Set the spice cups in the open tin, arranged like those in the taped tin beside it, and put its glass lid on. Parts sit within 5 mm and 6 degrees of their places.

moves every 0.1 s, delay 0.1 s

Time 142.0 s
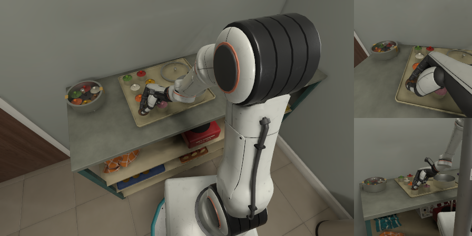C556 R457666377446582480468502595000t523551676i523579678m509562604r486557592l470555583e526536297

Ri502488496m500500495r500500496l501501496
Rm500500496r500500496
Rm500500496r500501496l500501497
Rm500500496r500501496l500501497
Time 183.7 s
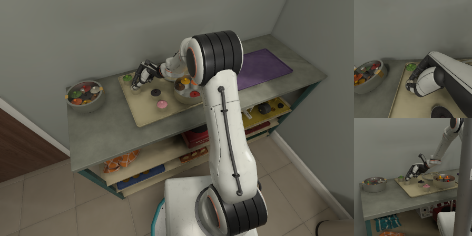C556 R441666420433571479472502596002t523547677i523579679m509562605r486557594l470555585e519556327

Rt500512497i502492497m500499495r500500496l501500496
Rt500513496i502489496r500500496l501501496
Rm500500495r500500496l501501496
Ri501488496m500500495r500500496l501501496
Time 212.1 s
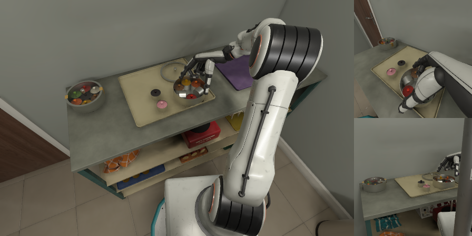C556 R520648404460582459430502571100t521484675i524648676m507564617r484557594l469555585e550550320

Rm500498489
Rm501500494
Rt500504501i499496501m501500498
Rt500509502i499491502
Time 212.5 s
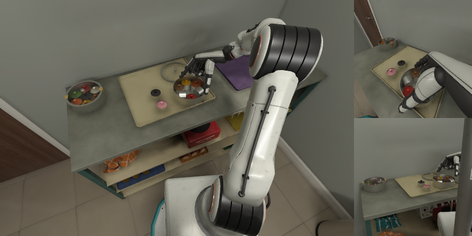C556 R520648404460582459430502571098t521485675i522647677m508562606r484557594l469555585e550550320

Rt500512501i499490501
Rt500513500i500488500m501500500
Rt500510500i500489500
Rt500510500i500490500
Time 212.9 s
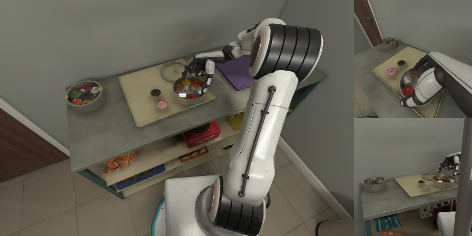C556 R520648404460582459430502571076t521500677i522633678m508562606r484557594l469555585e550550320

Rt500502500i500498500m500500499r500500499
Ri499500500m500499500r501500500
Rt500503500i500498500
Rt500501500i500498500m500500499r500500499
Rt500499500i501500500m500501500r499500500
Rt499500500i500499500
Rt500501500m500500499r500500499l501500499
Rt500502500m500499500r500500501l501500500
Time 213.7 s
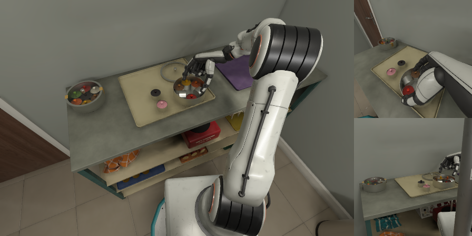C556 R520648404460582459430502571066t521506677i522625678m508562605r484557593l469555584e550550320

Rt500501500i500499500r500501500
Rt500499500m500500501r500500501
Rt500505500i500496500
Rt500511500i500490500
Rt500511500i500488500
Rt500510500i500488500
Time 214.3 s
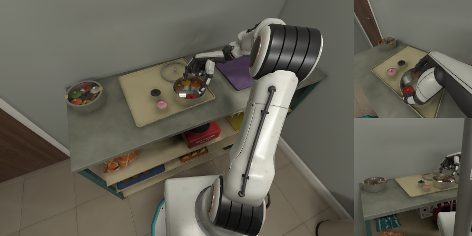C556 R520648404460582459430502571054t521514677i522617678m508562606r485557594l469555585e550550320

Rt500510500i500488500
Rt500509500i500488500
Rt500509500i500495500
Rt500499500
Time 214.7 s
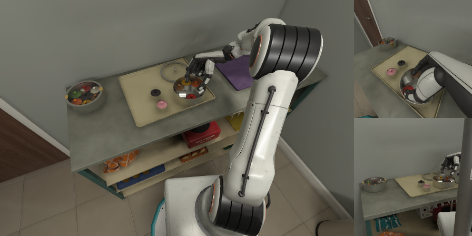C556 R520648404460582459430502571034t521527677i522602678m509562605r485557594l469555585e550550320

Rt500499500i499498500m500500499r500500499l501501499
Rt500503500m501500500r500501500l501500500
Rt500506500
Rt500506500m500500501
R500500499t500501500i500497500m500500499r500500499l501500499
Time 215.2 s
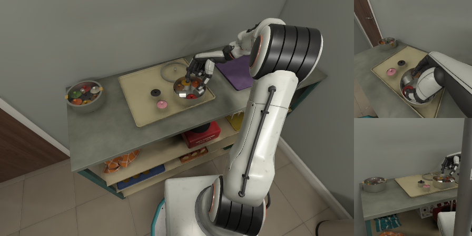C556 R520648404460582459430502571031t521529677i521601678m509562605r485557594l470555584e550550320

R500503499t500501500i500498500m499500500r499500500l501500500
R500506499t500506500i500493500
R499507499t500512500i500489500
R499507498t500513500i501488500
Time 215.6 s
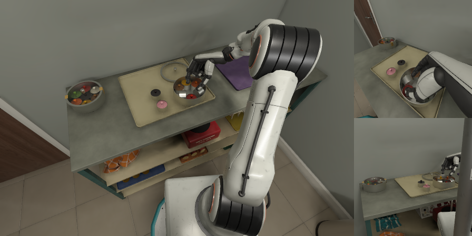C556 R520650404460582458430502571023t521535677i521596679m509561605r484557594l470555584e550551321

R499507498t500506500i501493500
R500507499t500504500i500496500
R500507499t500501499i500497499r500500499
R499507499i500499500r501500500
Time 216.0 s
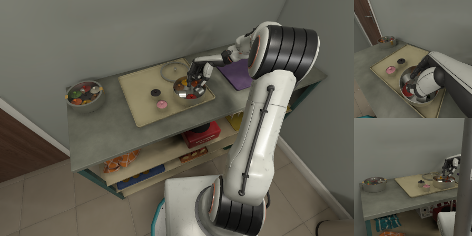C556 R519653404460582458430502571009t522544677i522587679m509561605r484557594l470555585e550552322

R499507499t500502500r499500500
R499506499r499500500
R500503498
Rl501500500
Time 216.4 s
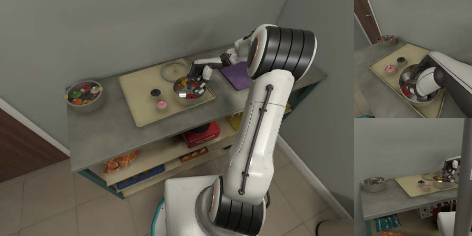C556 R519657404460582458430502571006t522547677i522586679m509561605r484557594l469555585e550553323

hold
hold
R500503494
R499507489
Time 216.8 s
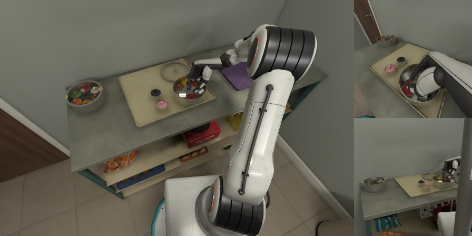C556 R519657404460582459430502571005t522547677i522586679m509561605r484557594l469555585e550552323

R499512490
R500514494
R500514497
R500510499
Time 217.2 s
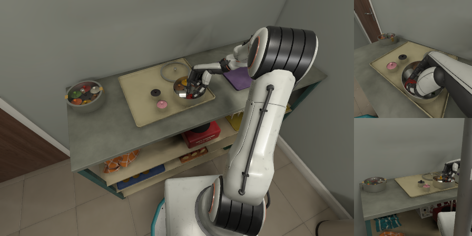C556 R519662400460582459430502571005t522547677i522586679m509561605r484557594l469555585e550553323

R500505499
hold
Ri500496500r501500500
Ri500494500
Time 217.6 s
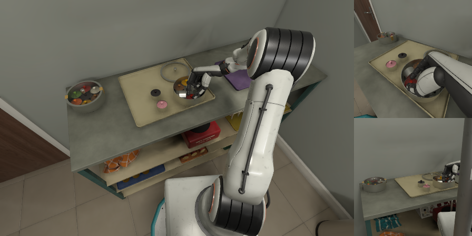C556 R519665400460582459430502571005t522547677i523585679m509561605r484557594l469555585e551554324

Ri500493500
Ri500493500
Ri501492499r501500500
Rt499506498i501494497m500500499r501500499
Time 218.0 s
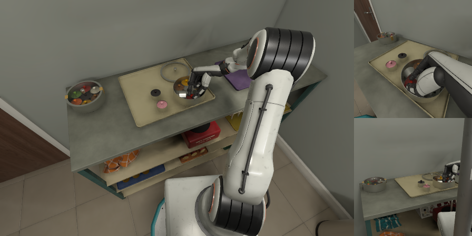C556 R519665401460582459430502572002t522546677i523578679m508561605r485557594l470555585e551554324

Rt500511497i502491496m500500496r501500496l501501497
Rt500514496i502488495m501500495l501501496
Rm501500495r500500496
Rm500500495r500500496l501501496
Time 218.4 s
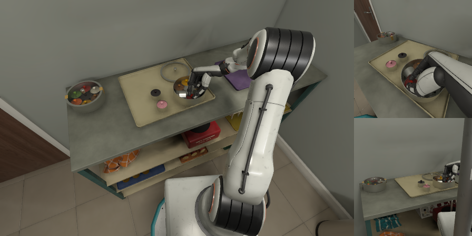C556 R519665400460582459430502571000t523549676i523578678m509562600r486557590l470556581e551554324

Rm500500496r500500496
Rm500500496r500501496l500501497
Rm500500496r499501496l500501497
R500500498m500500496r499501496l500501497
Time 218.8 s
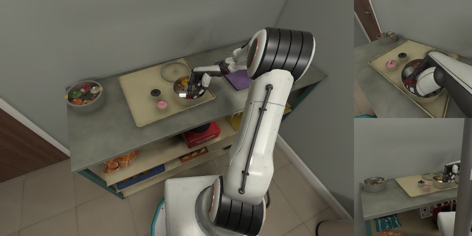C556 R519665400460582459430502571000t522549676i523578678m509562594r486558585l470557577e551554324

R501494499m500500496r500501496l500501497
R502488500
R502482500t501508498i502491497m500501497r500502498l500501498
R501479499t501505499i501494498m500502498
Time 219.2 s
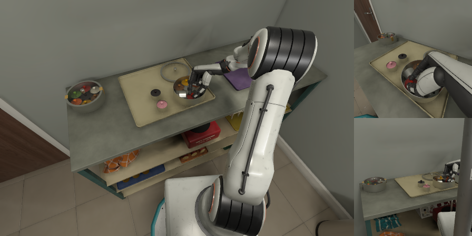C556 R519662400460582459430502571000t522549676i523578678m509562591r486558581l469559574e551553323

R500477499t501506499i501493498m500501500r499502499
R500479499t501508498i501492497m500501500
R500479500t501510497i501491497
R499479500t501511497i502489496
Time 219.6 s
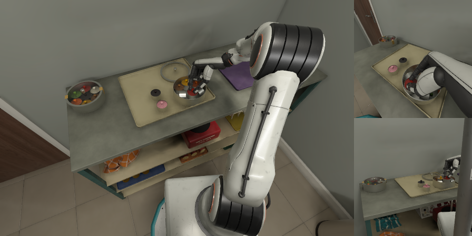C556 R519652401460582459430502571001t522549676i523578678m509564590r486560580l469559573e550549319

R495478502t501512497i502488496r500501499
R488478506i502487496
R477484514
R467491521
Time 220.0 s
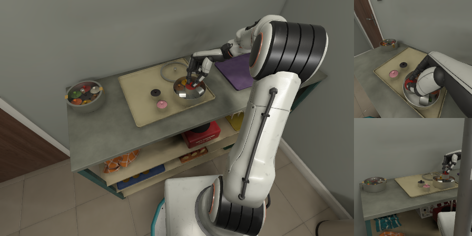C556 R514643404460582459430502571001t522549677i523578679m509564590r486561580l469559572e547548318

R463497523t501512496m500500499
R462498523
R461499524
R461499524
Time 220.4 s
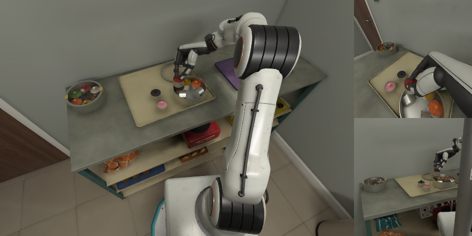C556 R499642413461582458430503571001t522549676i523578679m509564589r486561580l469559572e543551323

R462499524
R462501524
R466511522
R473523518
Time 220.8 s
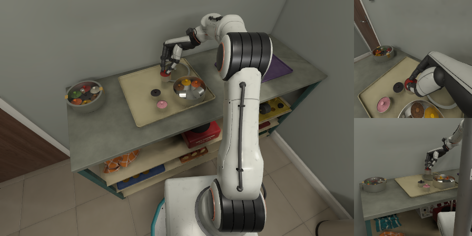C556 R481645425461582458429503571001t522549676i523578679m509564589r486561580l469559572e535561333

R484533511
R495537504
R500533500
R501525499
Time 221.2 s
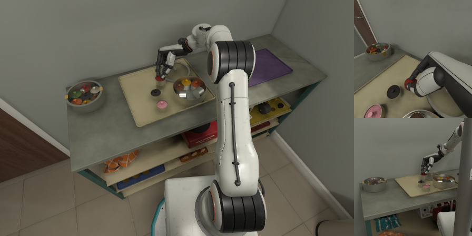C556 R476659428461582458430503571001t522549676i523578679m509564589r486561580l469559572e533569339

R501512499
hold
hold
R501499499
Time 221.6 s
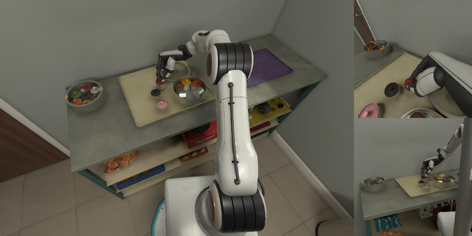C556 R476663428460582458430502571001t522549676i523578679m509564589r486561580l469559572e533570339

Rt503512497
R501499499
hold
R502499499
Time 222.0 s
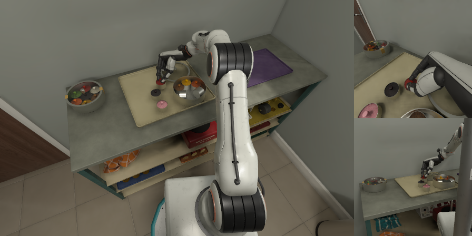C556 R476663428460582458430502571001t523549677i523578679m509564589r486561580l469559572e533570339

hold
hold
hold
R500502499
R500505499
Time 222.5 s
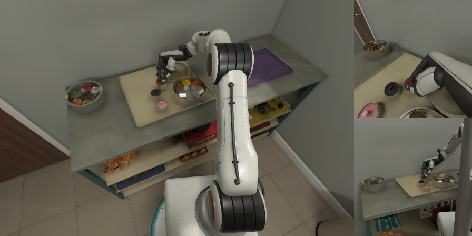C556 R477663428460582459430502571001t523549677i523578679m509564589r486561580l469559572e533570339

R500506499
R501505499
hold
hold
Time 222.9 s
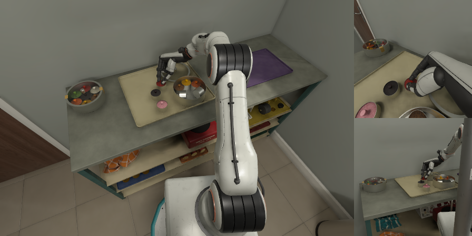C556 R477666428460582458430502571001t523549677i523578679m509564589r486561580l469559572e533571340

R500499499
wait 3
Rt501506498i501494498
Rt499500500i500499500
Rt500499500i500501500
Rt500499500i500502500
Rt501498500i500502500
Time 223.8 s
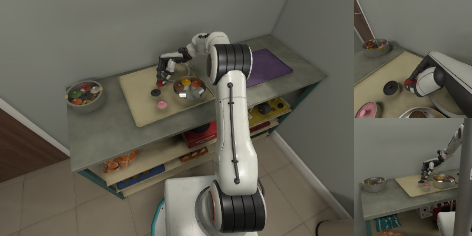C556 R477666428460582459430502571003t522547677i523579679m509564589r486561580l469559572e533571340

Rt500498500i499503500
Rt500497500i499504500
Rt500499500i499504500
Rt500501500i499504500
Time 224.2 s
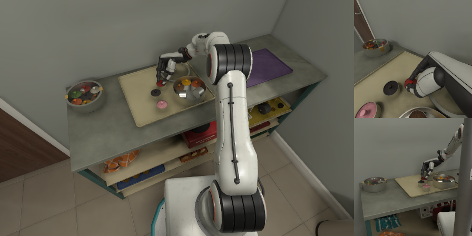C556 R477666428460582458430502571007t523545677i523581678m509564589r486561580l469559572e533571340

Rt500503500
R501493499
R501482499i500502500
R506470498501500500500i500503500m500500503r500499502l500499502
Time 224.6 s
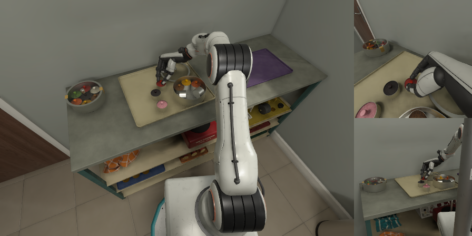C556 R477664428460582458430502571007t523547677i522585678m509564589r486561580l469559572e533569339

R515465496502500498500t499500500i500502500m500498510r500499505l500499505
R526470493504501496500t499502500i500498500m499498516r500496514l501496512
R537484490506500494500m499499511r500497510l502497509
R544494488508500492500t499505500i500495500m499500506r500499507l501499506
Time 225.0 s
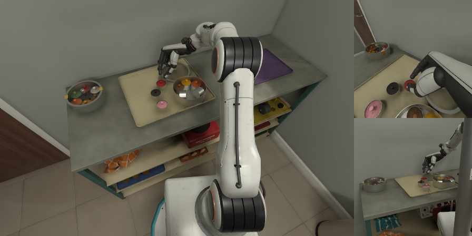C556 R485652427463585463431502572004t522548677i522585678m509562602r486557590l469556582e537559332

R546497487509500491500t500502500i500498500m500500502r500500502
R544497487510500490500t500502499i500498499m501500500r499500500l501500500
R544498488510500489500t500502500i500497500m500500501r500500501l501500500
R544499488509500490500t500504500i501496500
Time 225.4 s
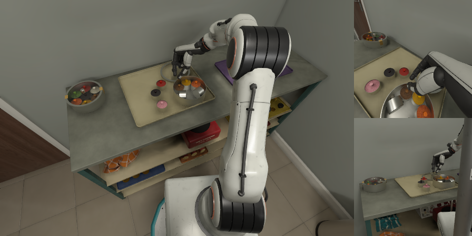C556 R502651423473593474431500573000t522551677i523582678m509562605r486557593l470556584e540551323

R544499488508500491500i501496500
R544501488507500493500t500505500i501495500
R542505489504499495500t500505500i500496500
R535511492501499497500i500496500
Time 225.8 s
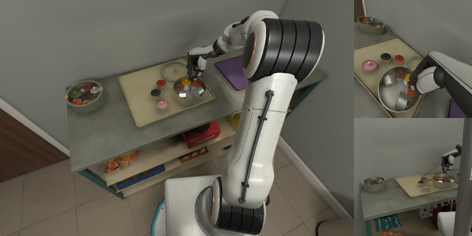C556 R525652418485598488432499573000t522556677i524576679m509562606r486557594l470556584e545544313

R524515495t500501499i500498499m500500499r500500499
R513513497t500502499i501497499m500500498r500500498l500500499
R505506498m500500498
Ri500497500m500500498r500500498l500500498
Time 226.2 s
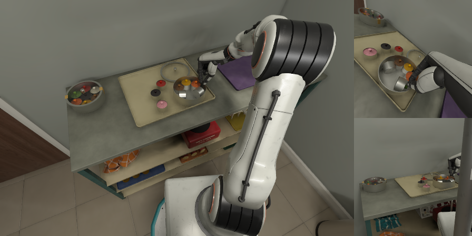C556 R534657416487598488432500573000t522557677i523575678m509562605r486557593l470556584e548545314

hold
R500499499
R499500499500499500500
R497502499500497500500
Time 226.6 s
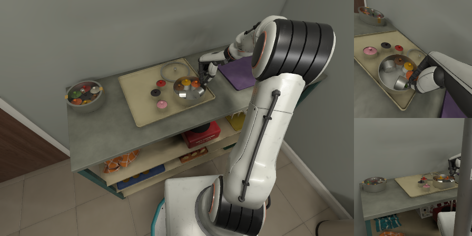C556 R534658416487598488431500573000t521556677i523575679m509562603r486557591l470556582e548545315

R496503499500497500500
R498504499500498500500
R500504498
R500505499
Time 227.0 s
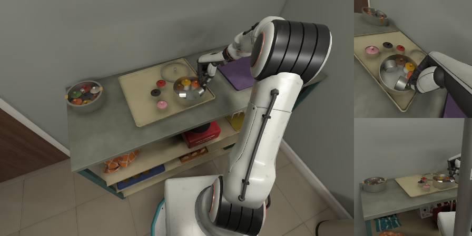C556 R533659416488598487429500570000t521556677i523575679m509562603r486557591l470556582e548546316

R500505499
R500505499
R500505499
R500505499
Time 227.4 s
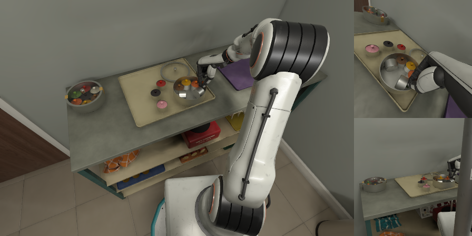C556 R533662416488598487429500570000t521556677i523575679m509562603r486557591l470556582e548547317

R500505499
R500504499
R500503499
hold
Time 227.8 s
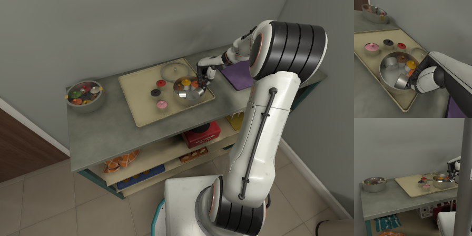C556 R533664416488598487429500570000t521556677i523575679m509562603r486557591l470556582e548548318

hold
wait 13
R499499499
R498498498
R497496496
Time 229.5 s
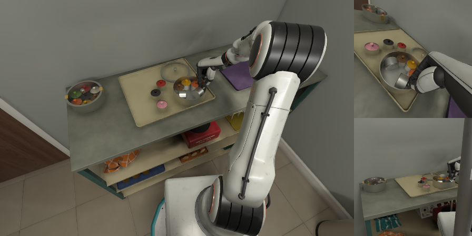C556 R533664416488598487429500570000t521556677i523575679m509562603r486557591l470556582e548548318

R496494494
R495493493
R494493493
R494494493
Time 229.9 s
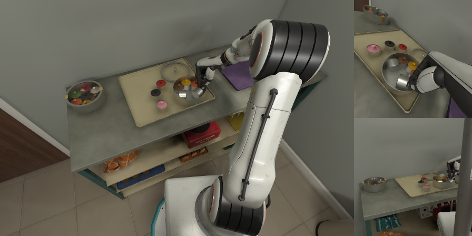C556 R531662414488598487429500570000t521556677i523575679m509562603r486557591l470556582e547545315

R494495493499500501500
R495495494497500503500
R495496494496500504500
R495497494496500504500
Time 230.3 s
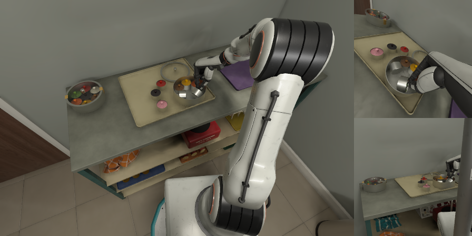C556 R528660411485598485429500570000t521556677i523575679m509562603r486557591l470556582e547545314

R495499493496500504500
R496500494496500504500
R496500494496500504500
R496500495496500504500
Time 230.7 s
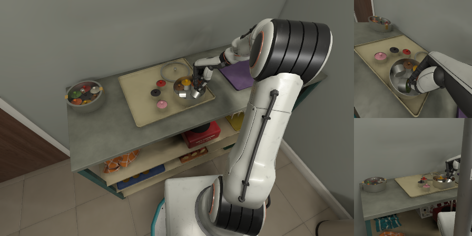C556 R526660409480596480429500570000t521556677i523575679m509562603r486557591l470556582e547546315

R496501494496500504500
R495502494496500504500
R495502493496500505500
R495502493496500505500
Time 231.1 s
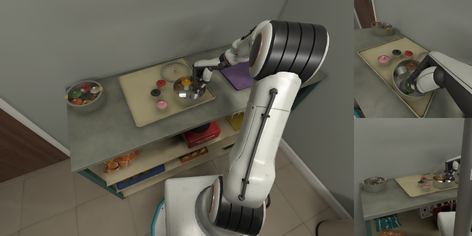C556 R523660406474593473429500570000t521556677i523575679m509562603r486557591l470556582e548547317

R495502494496500504500
R495503494496500504500
R495503493496500504500
R495504493496500504500
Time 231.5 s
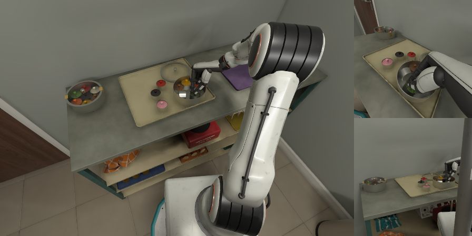C556 R521662403468589468429500570000t521556677i523575679m509562603r486557591l470556582e549549319

R495504494496500504500
R495505494496500504500
R496504494496500504500
R497495495497500503500
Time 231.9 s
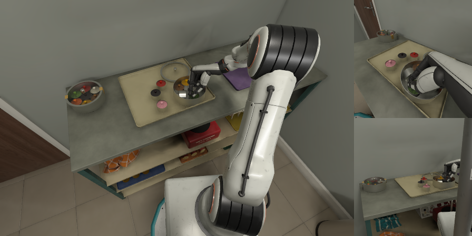C556 R518664400463585462429500570000t521556677i523575679m509562603r486557591l470556582e550551322

R499486499498501501500
R503483505498501500500t500500499i500501500r500500501l500500501
R507486511498501501500t500495500i499509501m500500502r500500502l500500502
R509491515498501501500t500492500i498514501
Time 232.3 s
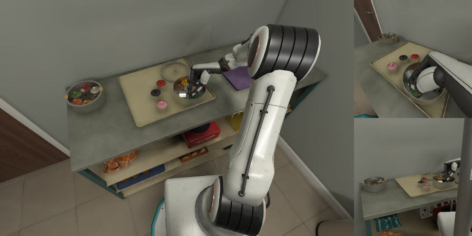C556 R518658401461583460430501571000t521556676i523575679m509562603r486557592l469556583e550551322

R509495515t500492500i499511500m500500502r500500502
R505498508i500503499
hold
hold
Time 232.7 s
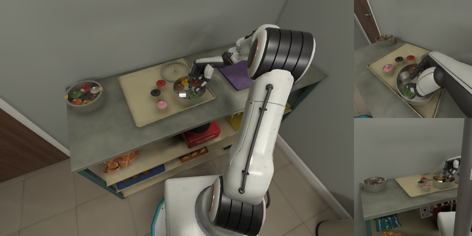C556 R521657406460582459430502571005t521547676i522586679m509562605r486557594l469556584e551554324

hold
R502503495
R503508490
R503512491
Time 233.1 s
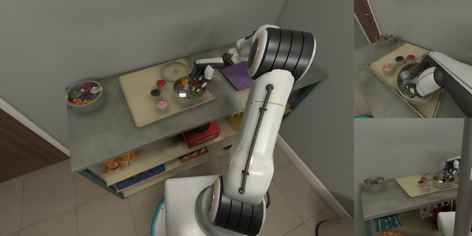C556 R522659404460582459430502571005t521547676i522585678m509562605r486557594l469556584e551554324

R502514495
R501513497
R500510498
R500505499500500500500
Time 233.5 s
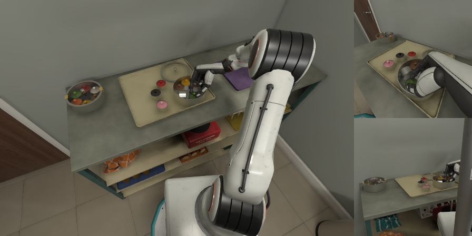C556 R522664403460582459430502572005t521547676i522585678m509562605r486557594l469556584e552555325

hold
hold
Rt500502500i500497500
Rt499504500i500494500
hold
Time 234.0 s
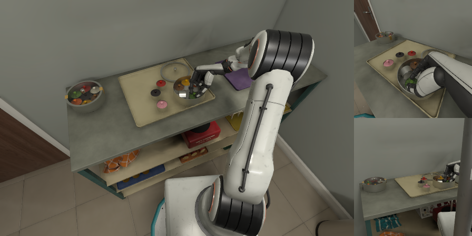C556 R522665403460582459430502572004t522548676i523584679m509562605r486557594l469556584e552555326

Rt500501500i501493500
Rt500502499i501496499
Rt500507498i501492497m500500498r500501497l501500498
Rt500513496i501489495m500499495r500500496l501501496
